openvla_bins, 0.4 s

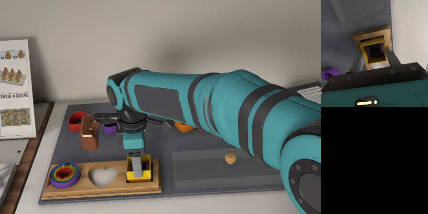R -57 144 981, 6 82 57, 3 57 -82, 59. Camera 734, -6 -82 -57

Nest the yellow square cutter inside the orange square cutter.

129 135 132 128 128 128 114
